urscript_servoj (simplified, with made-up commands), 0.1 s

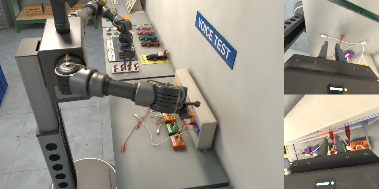R joints 89 31 -120 94 -28 -19 -24, 636 -158 152, 47 31 -82, -5 -92 -38, 24. L joints 93 71 -120 114 -53 7 43, 392 391 151, -2 -34 -94, 100 4 -3, 24. Torso joints 845. Base. Camera 181 -1137 1086, 16 78 -60, 98 -20 0
right: servoj([1.5520, 0.5343, -2.0892, 1.6485, -0.4957, -0.3313, -0.4223])
right: rq_move(200)
left: servoj([1.6273, 1.2362, -2.0859, 1.9898, -0.9217, 0.1136, 0.7509])
left: rq_move(200)
set_torso([0.845])
set_base([0.000, 0.000, 0.0000])

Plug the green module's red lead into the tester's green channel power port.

right: servoj([1.6570, 0.5457, -2.0726, 1.8301, -0.7393, -0.3522, -0.0123])
left: servoj([1.6318, 1.2383, -2.0854, 1.9885, -0.9257, 0.1187, 0.7492])
set_torso([0.843])
set_base([0.000, 0.000, -0.0002])
